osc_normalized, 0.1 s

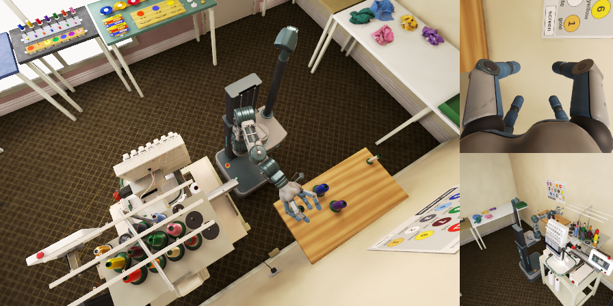R 608 -178 333, 97 15 -21, 26 -67 69, 87, tips 0 -53 157, 53 0 157, 0 53 158, -53 0 158. Base. Camera 525 -544 1338, -31 21 -93, 54 84 1

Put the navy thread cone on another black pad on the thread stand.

[0.007, 0.151, -0.095, -0.005, 0.001, 0.075, -0.09, 0.000, 0.000, 0.000, 0.000, 0.000, 0.000, 0.000, 0.000, 0.000, 0.000, 0.000, 0.000, 0.000, 0.000, 0.000]
